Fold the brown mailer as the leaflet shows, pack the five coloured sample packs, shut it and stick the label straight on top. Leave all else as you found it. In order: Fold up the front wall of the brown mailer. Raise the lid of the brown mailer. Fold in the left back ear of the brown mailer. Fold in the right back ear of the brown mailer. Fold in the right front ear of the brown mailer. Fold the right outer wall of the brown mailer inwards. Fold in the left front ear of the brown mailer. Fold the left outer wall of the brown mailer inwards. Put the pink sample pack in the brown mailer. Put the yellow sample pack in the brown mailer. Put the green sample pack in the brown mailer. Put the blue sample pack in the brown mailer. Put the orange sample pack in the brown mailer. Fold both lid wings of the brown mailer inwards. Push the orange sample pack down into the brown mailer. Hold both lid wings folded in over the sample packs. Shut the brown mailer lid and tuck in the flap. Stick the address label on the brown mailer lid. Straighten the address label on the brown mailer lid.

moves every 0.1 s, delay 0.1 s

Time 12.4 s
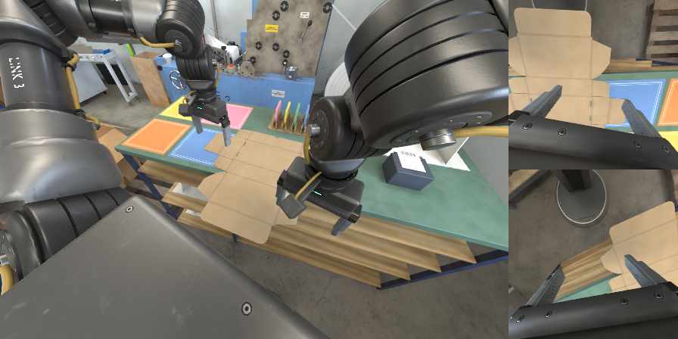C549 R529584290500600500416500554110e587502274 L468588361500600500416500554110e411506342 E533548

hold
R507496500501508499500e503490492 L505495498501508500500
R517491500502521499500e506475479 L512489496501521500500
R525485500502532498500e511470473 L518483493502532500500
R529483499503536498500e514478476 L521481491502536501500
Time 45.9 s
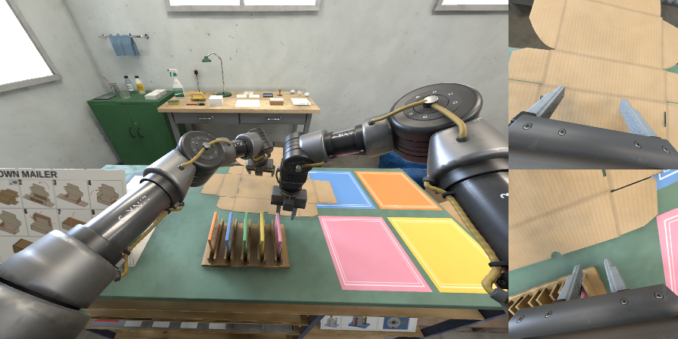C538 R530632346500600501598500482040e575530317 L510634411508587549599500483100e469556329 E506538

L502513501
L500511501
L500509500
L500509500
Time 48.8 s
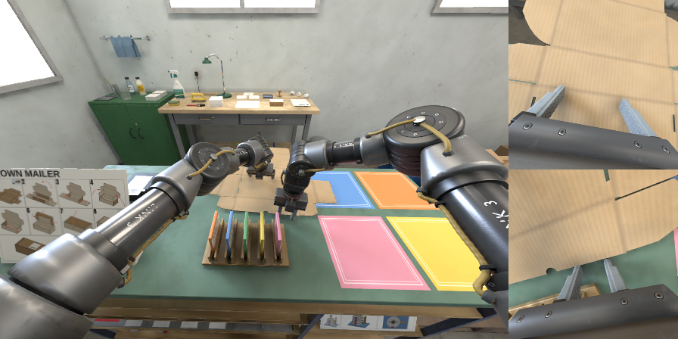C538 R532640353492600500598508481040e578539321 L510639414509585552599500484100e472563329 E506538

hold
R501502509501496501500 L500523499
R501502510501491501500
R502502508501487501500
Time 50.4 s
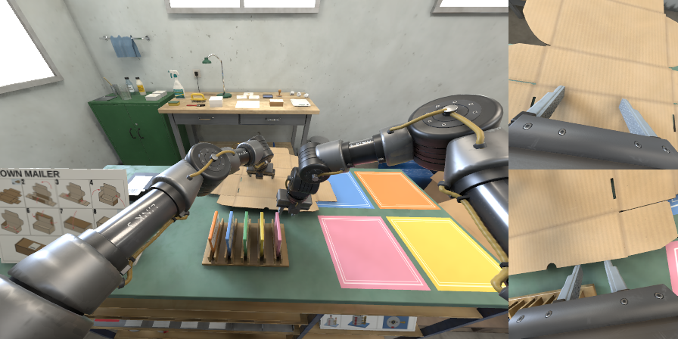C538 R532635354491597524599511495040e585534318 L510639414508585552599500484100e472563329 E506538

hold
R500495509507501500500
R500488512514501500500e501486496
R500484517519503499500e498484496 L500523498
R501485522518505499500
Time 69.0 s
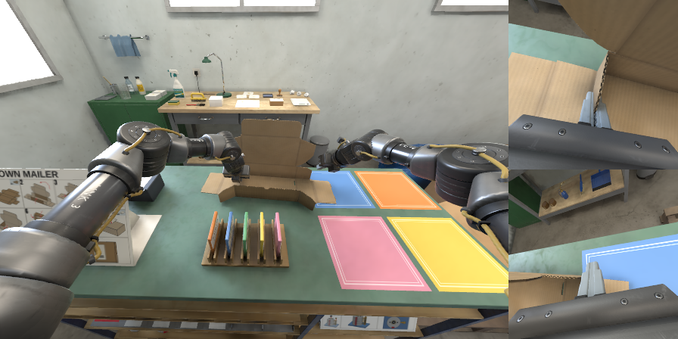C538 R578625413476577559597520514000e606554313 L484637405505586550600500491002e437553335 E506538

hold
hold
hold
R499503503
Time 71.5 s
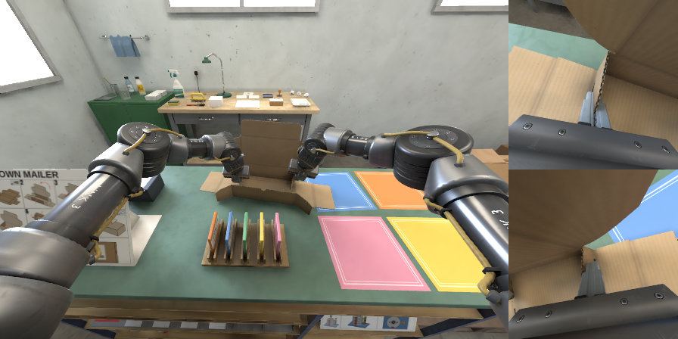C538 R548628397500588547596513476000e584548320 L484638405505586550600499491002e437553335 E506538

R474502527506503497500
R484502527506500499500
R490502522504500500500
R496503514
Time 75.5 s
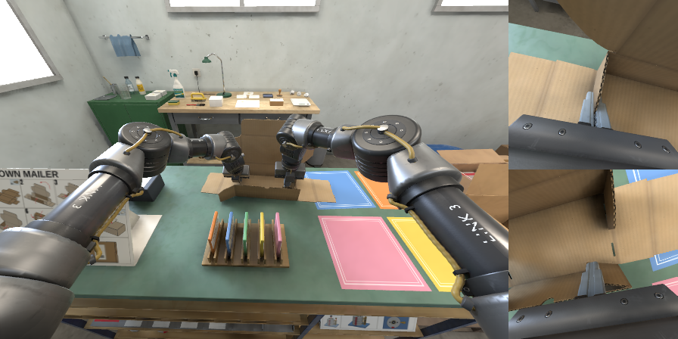C538 R535628380502599512599500489000e564544321 L484638405504587550600500492002e438553335 E506538

hold
hold
hold
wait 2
R507497520503500500500
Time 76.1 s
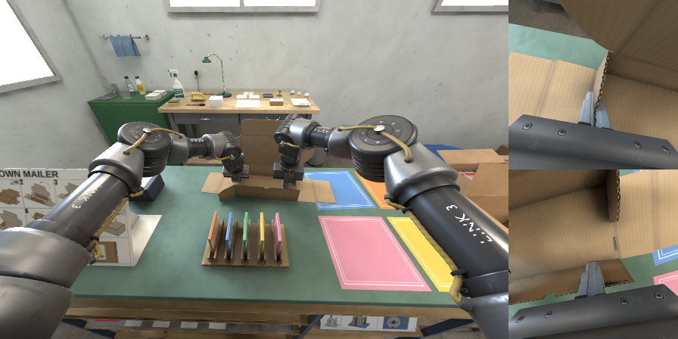C538 R534628378501600509599500489000e563544321 L483638405504587550600500491002e438553335 E506538

R516490537506500500500
R527480540508501502500
R535475528508500505500
R545477514506500509500
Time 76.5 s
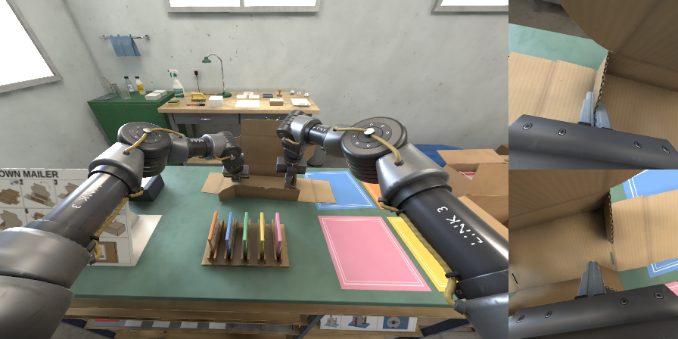C538 R539624387501599515599501489000e560544321 L484638405505587550600500491002e438553335 E506538

R552486504504500511500
R554498498501500511500
R553506495500500510500
R553511494499500510500
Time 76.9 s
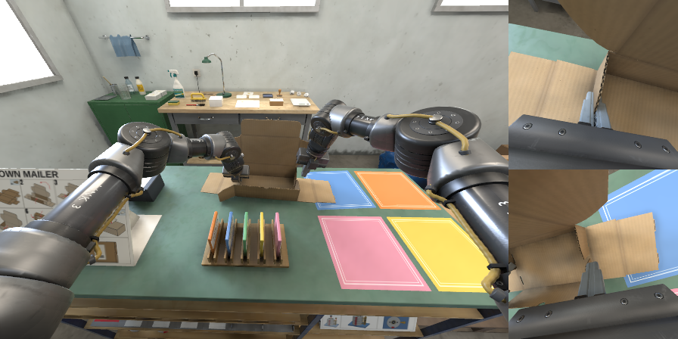C538 R556618390489597521598514489000e585539318 L483638405504587550600500491002e437553335 E506538

R554511494499500510500
R555511494499499511500
R554512494499499511500
R550517494499499510500
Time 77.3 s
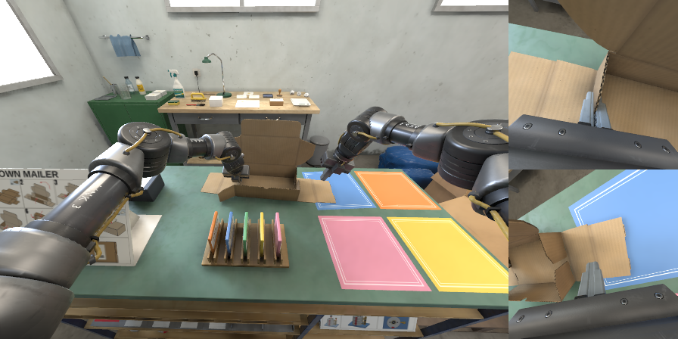C538 R577621387476595520596527490000e605543313 L483638405504587550600500491002e438553335 E506538

R544525495498499510500
R531538497497499509500
R517546500496499507500
R505536501497499504500
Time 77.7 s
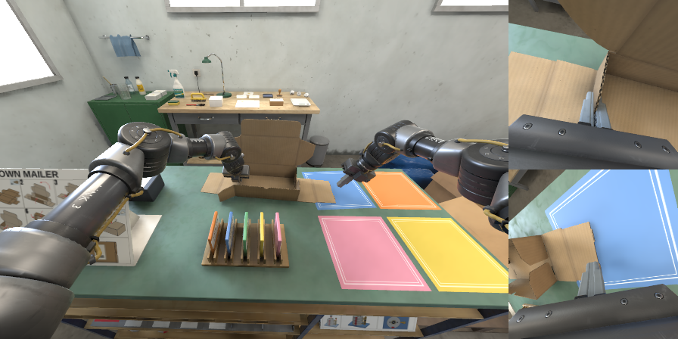C538 R594629384463591518592539490000e613551310 L483638405504587550600500491002e438553335 E506538

R501518502
hold
hold
hold
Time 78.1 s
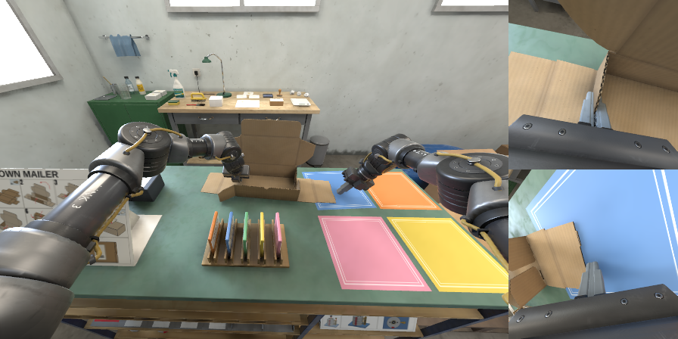C538 R595638384460590515590542490000e610558312 L483638405504587550600500491002e438553335 E506538

hold
hold
R500501502
R501501502
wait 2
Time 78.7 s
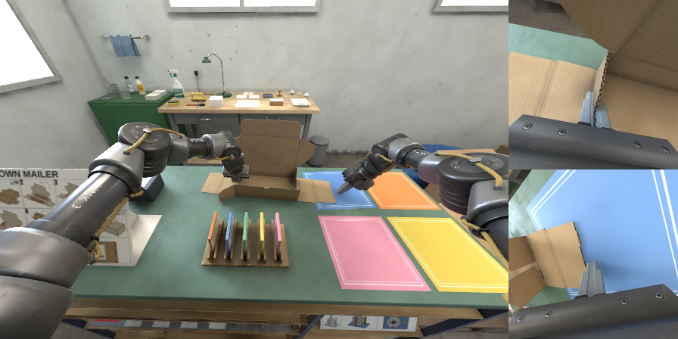C538 R595638384460590516590542490000e610558312 L483638405504587550600500491002e438553335 E506538

hold
R499502503 L500510501495500495500
R498502503 L500507503495501491500
R496502504 L499506504495501491500
R495502504
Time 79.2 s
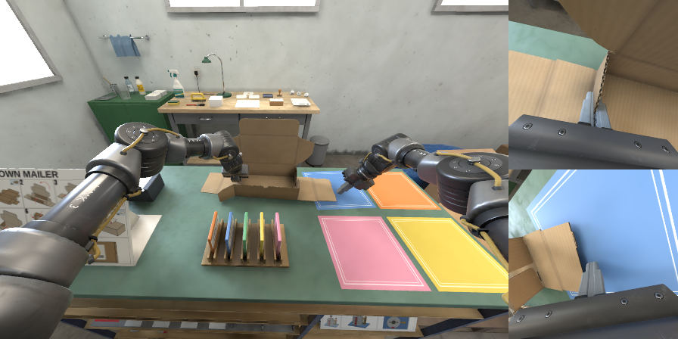C538 R595638384460590515590542490000e609558312 L483637405509587548600495491002e435553335 E506538

R492501503 L500507501
R489501502
R486501503
R485499503
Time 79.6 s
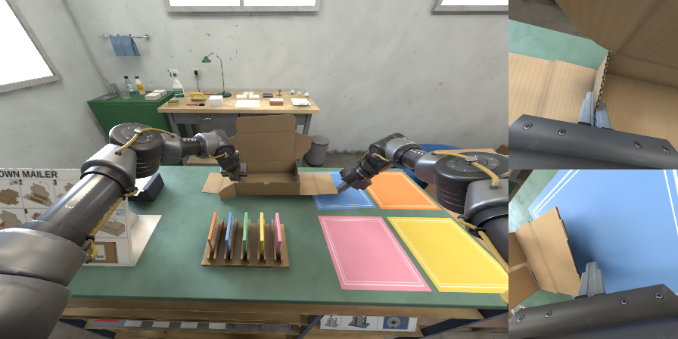C538 R592638385460590515590542490000e608558312 L483637406512587547599491491002e433553334 E506538

R487491504 L500507501495500502500
R489480505500499500540 L502507500492501505500
R491472505501500500540 L503507499490501507500
R491470505503501500540 L503508499490502506500
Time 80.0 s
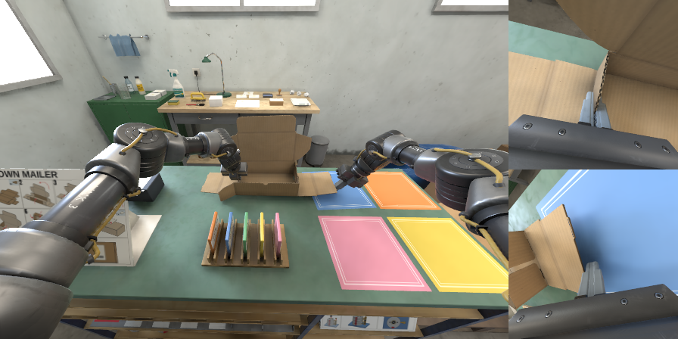C538 R589634385460590515590542490000e608555312 L483637407508589545600495492002e437553334 E506538

R488471506505502500540 L502508499492502504500
R483471507507503500540 L502509498
R477476508507503499534e516484490 L502510498
R472480508507504499500 L501510498496501500500
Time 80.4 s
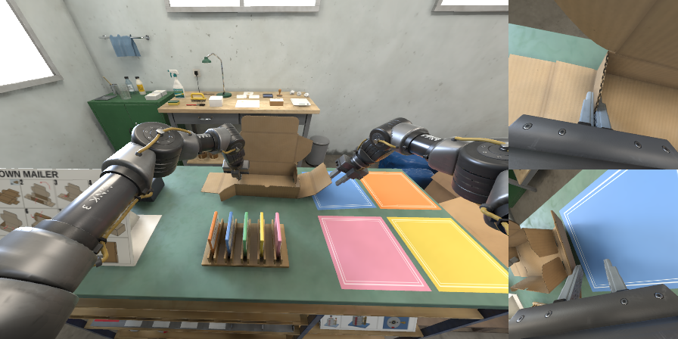C538 R584623387461589522590542490047e612548309 L483636407503592540600500492002e445553334 E506538

R465483508506503499500
R458486510505502500500
R453490511504502500500
R453492511504502499500
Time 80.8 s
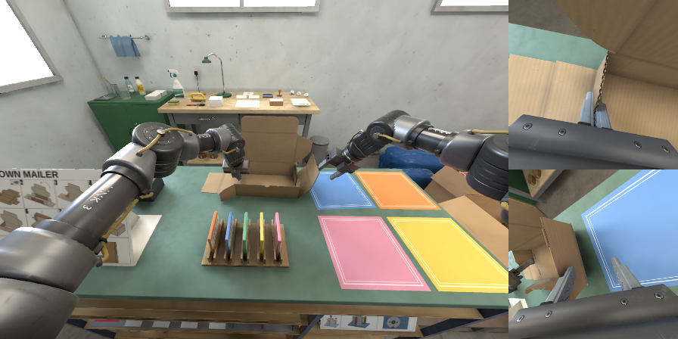C538 R572615389462587531590542490066e614544308 L483636407503592540600500492002e445553334 E506538

R459496510505503498500 L502512497497501500500
R465501510506503497497 L502513495499501500500
R471507510 L502514494500501500500
R474511509502501499494 L502514493500502500500
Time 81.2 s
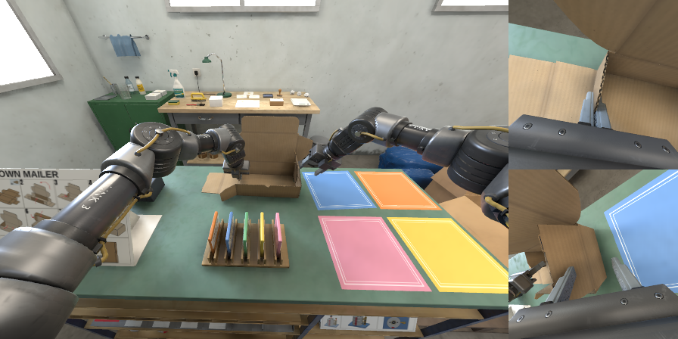C538 R557613392466586538591541490066e608544311 L483637407503591541600500493002e444553334 E506538

R477517508
R479520508500500500496
R485523507500500499500
R491524506500500496500
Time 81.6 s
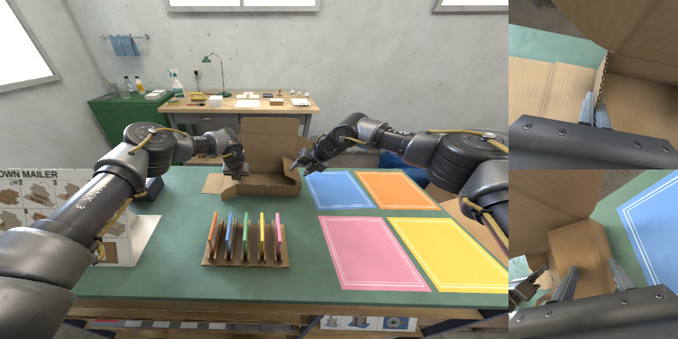C538 R548617395467586539591540490055e601547315 L483637406503589546600500492002e441553334 E506538

R496522504499500490500
R498519503498500485494
R499520503497500482500
R498521502497500481496
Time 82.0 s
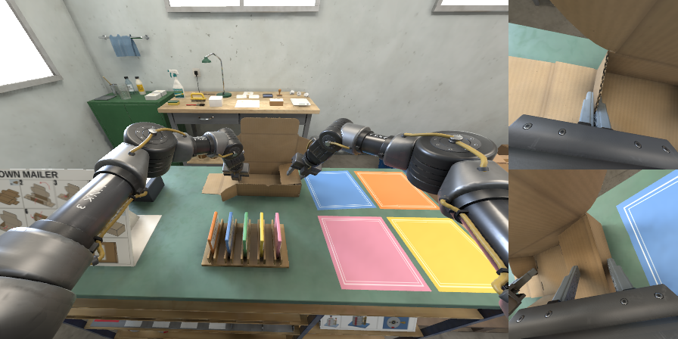C538 R546624396477589539595530489050e592549318 L483638406503589545600500493002e441553335 E506538

R499523502497500480500
R499523502498500482490
R502522501498499488500
R502521500499499495490
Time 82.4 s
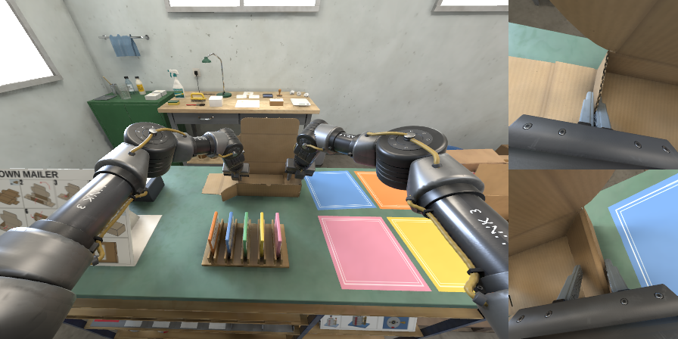C538 R547630397501593536599504488039e576549321 L483638406503589545600500492002e441553335 E506538

R505519500499500499484
R505518501499500500490
R506517500499500500490
R507517500499501498490
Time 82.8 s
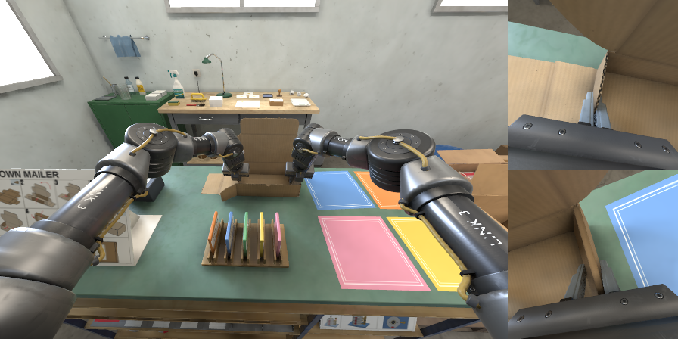C538 R548633397503593536599501490026e575551322 L483638406503589545600500493002e441553335 E506538

R507517501499501498490
R506517501498501497490
R506517501498501497490 L504510497
hold
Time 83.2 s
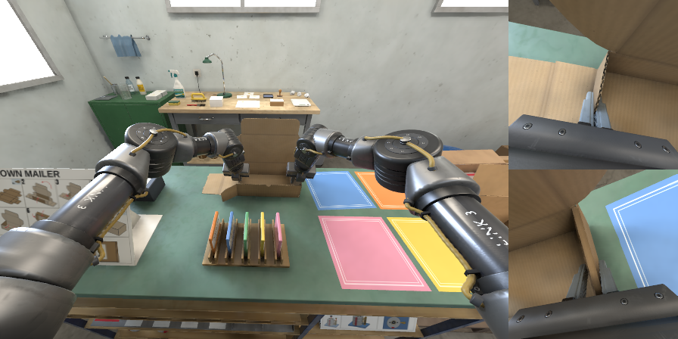C538 R549633397501593537599503490021e578551321 L483638406503589545600500492002e442553335 E506538

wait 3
L504510497
hold
hold
R502510501498497497512 L503512498
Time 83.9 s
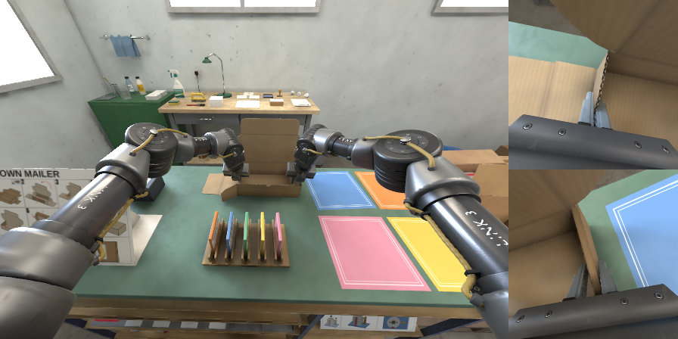C538 R549633397501593537599503490021e578551321 L483638406503589545600500492002e442553335 E506538

R499505502498494497500 L502513499
R498504502498494497500 L502514499
R497504504
R499506505497500498500
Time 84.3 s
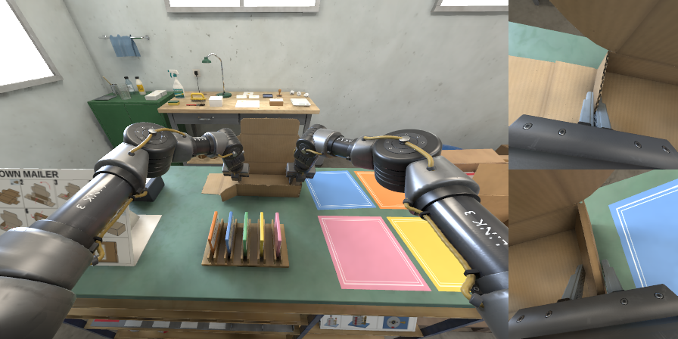C538 R548634396500593536600501496033e577551321 L483638406503589545600500492002e440553335 E506538

R500511506496500499500
R501516507494500500500
R501516507495500500500
R501513506
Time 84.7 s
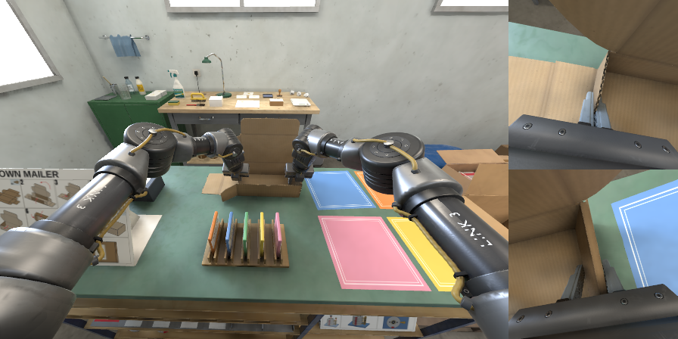C538 R548636397501595532600500497033e571554322 L483638406503589545600500492002e441553335 E506538

hold
R501502503499500500500
R502498503499500500490
R503496503500500500490
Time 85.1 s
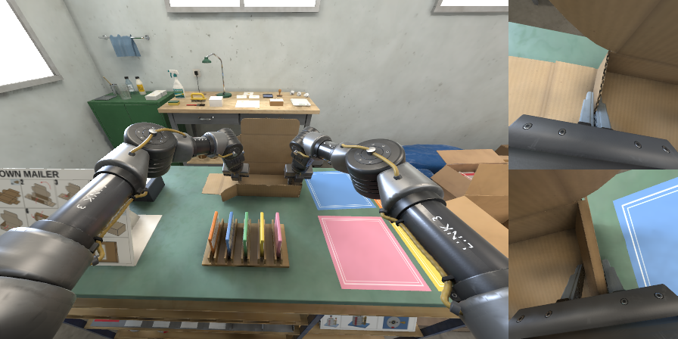C538 R548638398501596529600500496033e566557322 L483638406503589545600500492002e441553335 E506538

R504495503500500500467
R504497502
R501499503
R500499503
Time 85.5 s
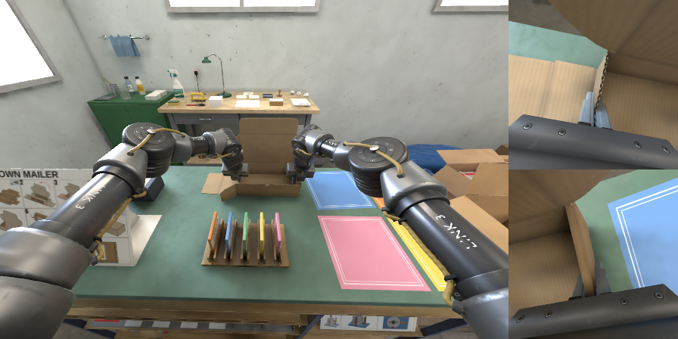C538 R550637398502596529600499496009e567555322 L482638406504589545600499493002e440553335 E506538

hold
R500500502
hold
hold
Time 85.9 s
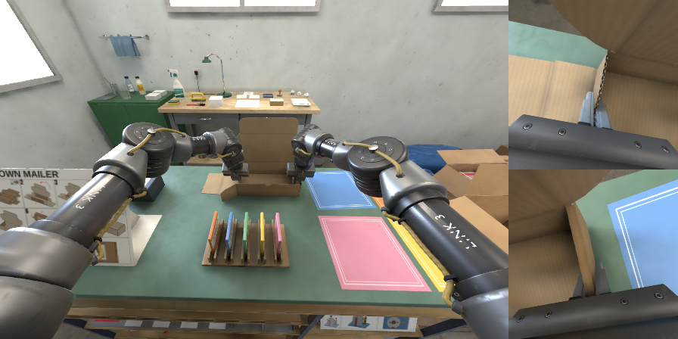C538 R550637398503596529600498496009e567555322 L483638406504589545600499492002e440553335 E506538

R500504504504500501508
R500508505507500501500
R499510506508500500500
R499511506506500498500
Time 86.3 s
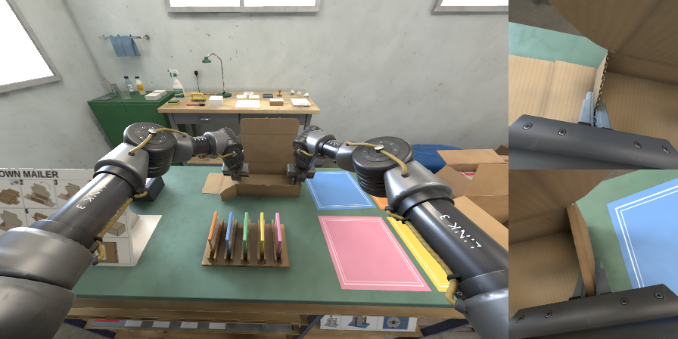C538 R550638398502595532600500496009e569555322 L483638406503589545600500492002e441553335 E506538

R499514505503500497508
R499518505502500496500
R500521505502500495500
R500524505502500494500
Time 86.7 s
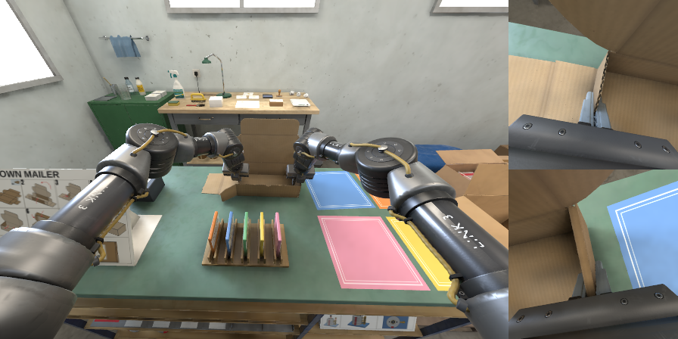C538 R550638400502594534600499496010e571556323 L483638407503590544600500492002e442554336 E506538

R500525505501501492508
R499524505501501491500
R499524505502502491508
R499523505502501493508
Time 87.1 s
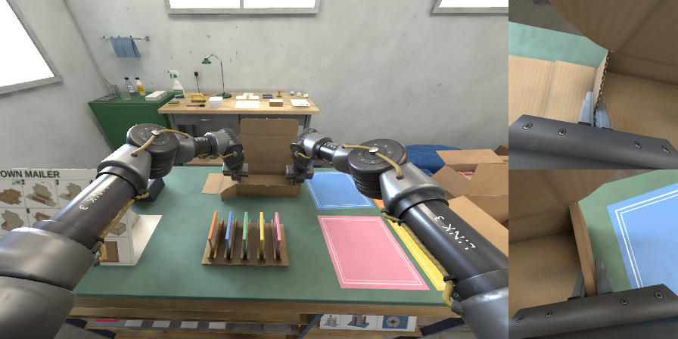C538 R550638400506594533600495498012e567557323 L482638407503590544600500492002e442554336 E506538

hold
R498522505503502495508
R498521505503502496500
R498519505503502498500
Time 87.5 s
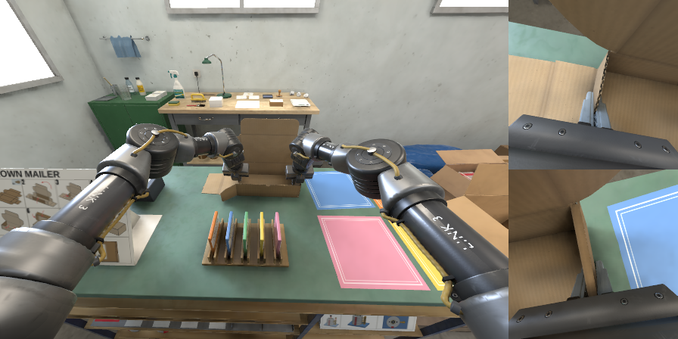C538 R550638400506594533600494498012e567557323 L483638407503590544600500492002e442554336 E506538

R498517505503502499500
R498516505503502501500
R498514506503502501500
R498512506503501502500
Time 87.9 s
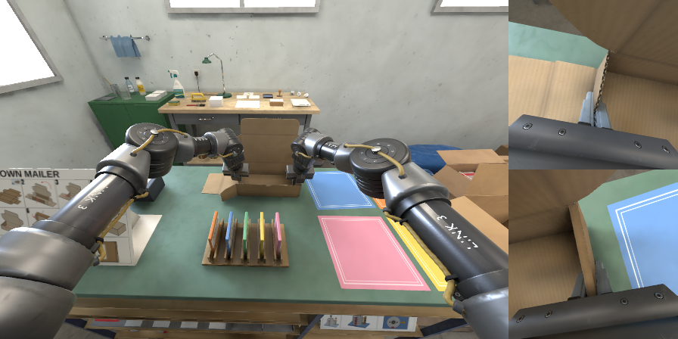C538 R550638399504594533600497497011e568556322 L483638407503590544600500492002e441554335 E506538

R498512506503500501508
hold
R499512506503500499500
hold
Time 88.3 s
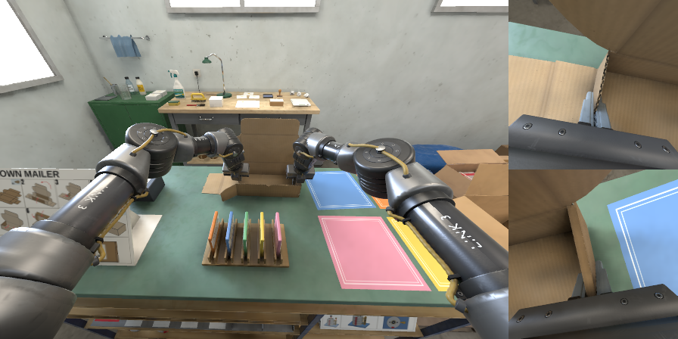C538 R550638399503594533600499496010e570556322 L483638406503590544600500492002e441554335 E506538

hold
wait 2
R501506501503500499490 L502509499
R504502495 L503505498
R510501484503501499500e537483496 L509504489497502500500
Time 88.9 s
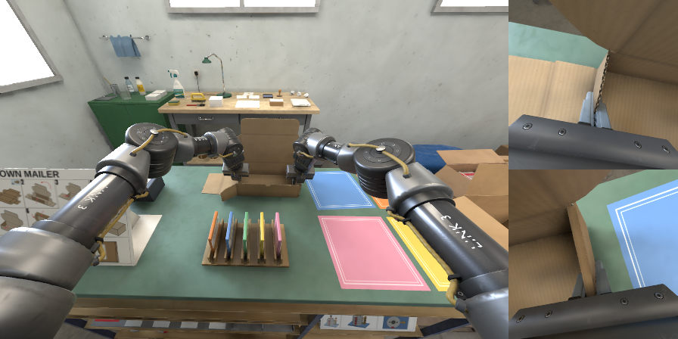C538 R550638399503594533600499495010e571556322 L483638406503590544600500492002e441553335 E506538

R516501473e545484494 L515504479497503500500
R520501466502501499500 L519504471497503500500
R520501467502501499500 L518504471497503500500
R515503476 L513506479
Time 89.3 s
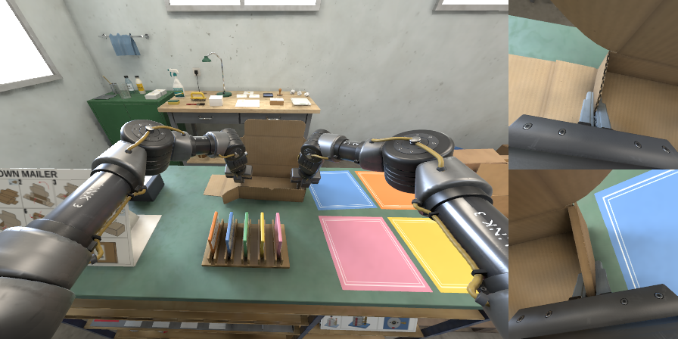C538 R555638389504594534600499492009e585550319 L487637399505590543599500489002e440551334 E506538

R509505487502500499500 L507508487
R503505495
R502505499
hold
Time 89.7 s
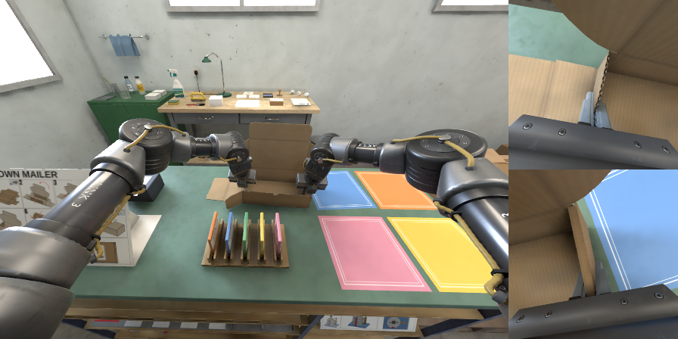C538 R558638383504594534600499490009e593549317 L491638394506590544599500487002e440551334 E506538

hold
R502509501 L499506501497500500538
R502512500 L499504503
R502513500 L500504504
L503498504499500500500
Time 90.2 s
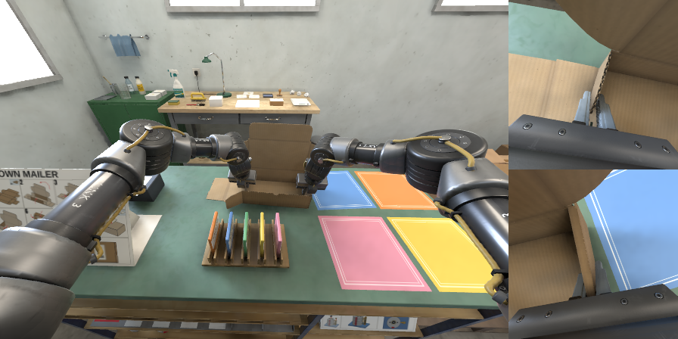C538 R558638383504594534600499490009e593549318 L491639394506590543599500487019e440551334 E506538

L511488503502499500500
L519477503505497499500
L526475500507497499500
L529481497506499499500
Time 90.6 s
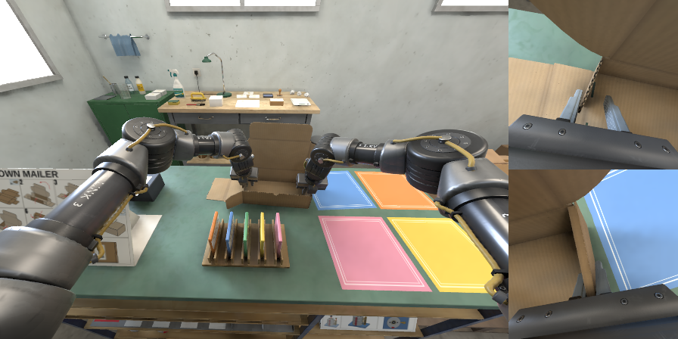C538 R559638383504594534600499491009e593549318 L494634395506589545599500488040e443549334 E506538

L530490501505500500500
L531497508505500500500
L528501515505500500500
L524502519505500499500
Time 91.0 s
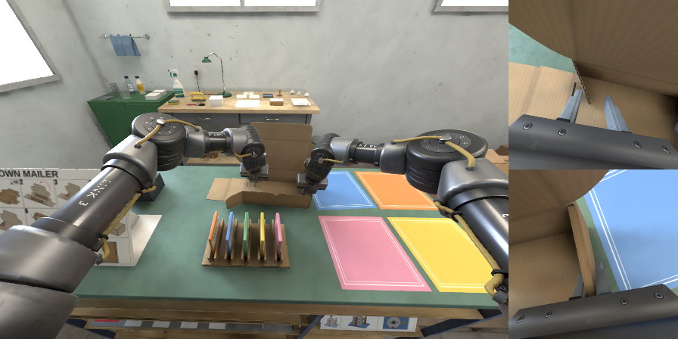C538 R559638383504594533600499491009e593549318 L505629396506586551599500490040e451548333 E506538

L518501520504500499500
L512501518504500500500
L506501511
L503502506
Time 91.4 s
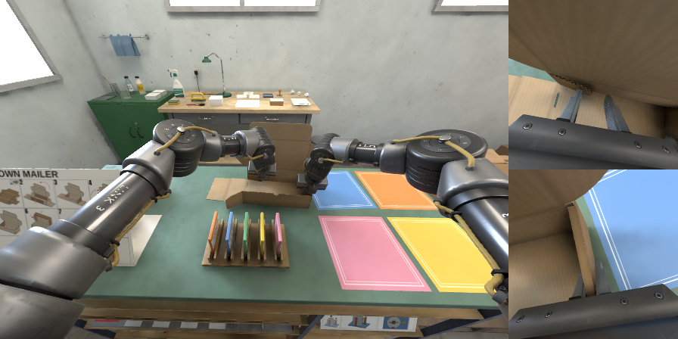C538 R558638383504594533600499490009e593549318 L512629402506583556599500490040e460551332 E506538

hold
hold
hold
L499495489495496497460
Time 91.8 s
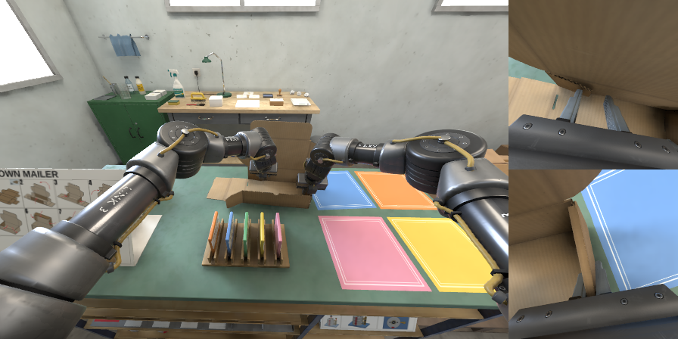C538 R559638383504594533599499490009e593549318 L513629403506582557599500490040e461551331 E506538

L498489477490491495500
L495484468486489495500
L489484468485490496500
L476484473485495499500e476480502
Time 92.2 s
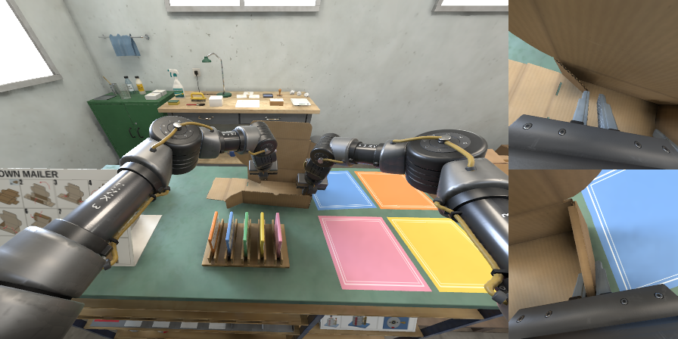C538 R559638383504594533600499490009e593549318 L512625396505587549600495499009e458548332 E506538

L462485478485500501500e467480503
L452487482485503503500e462481502
L449491484485504503500e462477499
L449496484485504503500e465480498
